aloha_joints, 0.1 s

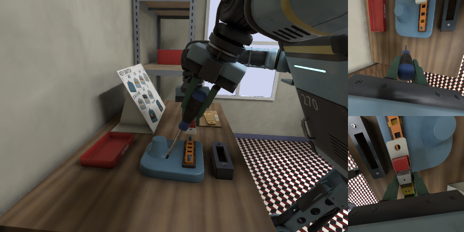R joints 120 21 -93 97 -87 88 -14, 487 -55 117, -1 0 -100, 100 0 -1, 35. L joints 151 54 -109 123 95 -68 145, 483 199 241, 38 -18 -91, -89 20 -41, 29. Torso joints 408. Base. Camera 487 644 364, 8 -95 -31, -100 -9 2
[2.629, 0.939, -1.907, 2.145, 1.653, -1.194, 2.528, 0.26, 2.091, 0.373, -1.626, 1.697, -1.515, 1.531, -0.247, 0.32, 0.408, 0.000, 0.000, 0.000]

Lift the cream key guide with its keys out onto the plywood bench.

[2.630, 0.938, -1.906, 2.145, 1.654, -1.195, 2.529, 0.00, 2.089, 0.524, -1.624, 1.789, -1.520, 1.541, -0.306, 0.23, 0.408, 0.000, 0.000, 0.000]
